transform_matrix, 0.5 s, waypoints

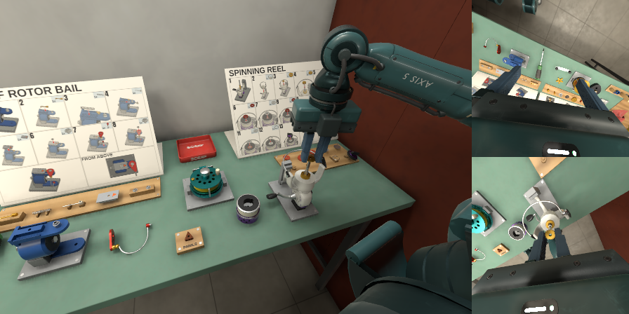R 329 -354 174, 0 0 -100, -53 -85 0, 19. L 379 365 354, 0 0 -100, 0 100 0, 110. Base. Head -29 38. Camera 105 -42 444, 69 -38 -62, -48 -88 0
right matrix: 0.849 -0.528 -0.001 0.329 -0.528 -0.849 -0.003 -0.354 0.001 0.003 -1.000 0.174; gripper: 0.019
left matrix: -1.000 0.000 0.000 0.379 0.000 1.000 0.000 0.365 0.000 0.000 -1.000 0.354; gripper: 0.110
base: 0.000 0.000 0.000
head: -0.504 0.667

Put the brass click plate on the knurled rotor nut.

right matrix: 0.847 -0.531 0.004 0.330 -0.531 -0.847 -0.002 -0.353 0.004 0.000 -1.000 0.169; gripper: 0.010
base: 0.000 0.000 0.001
